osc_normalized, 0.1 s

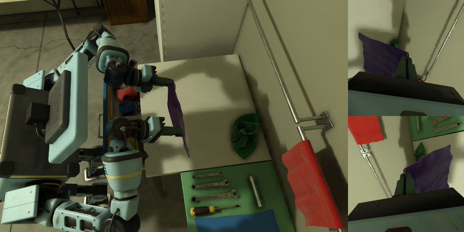R 614 -102 450, 89 0 -46, -46 -1 -89, 3. L 613 107 449, 88 0 -47, 47 -1 88, 3. Base. Camera 557 -415 1212, 6 44 -90, 99 -16 -1

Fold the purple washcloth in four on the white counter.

[0.000, 0.000, 0.000, 0.000, 0.000, 0.000, 0.92, 0.000, 0.000, 0.000, 0.000, 0.000, 0.000, 0.90, 0.000, 0.000, 0.000]
